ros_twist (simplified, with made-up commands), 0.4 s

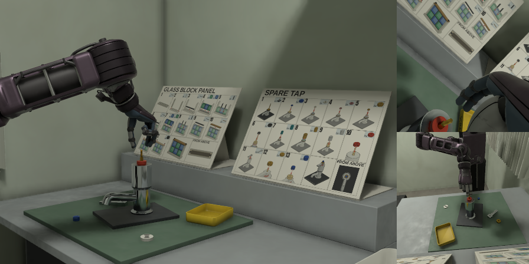R 556 -86 1022, 0 0 -100, 100 -1 0, 37, tips 12 15 104, 20 64 105, 5 64 105, -8 34 55, -18 33 50. Camera -186 -1143 1202, 67 74 -11, 74 -67 1

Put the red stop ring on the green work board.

twist: {linear: {x: -0.001, y: 0.001, z: -0.070}, angular: {x: 0.00, y: 0.00, z: 0.00}}
gripper: {position: 0.037}
thumb: {thumb_x: 0.000, thumb_y: 0.000, thumb_z: 0.000}
index: {index_x: 0.000, index_y: 0.000, index_z: 0.000}
middle: {middle_x: 0.000, middle_y: 0.000, middle_z: 0.000}
ring: {ring_x: 0.000, ring_y: 0.000, ring_z: 0.000}
little: {little_x: 0.000, little_y: 0.000, little_z: 0.000}
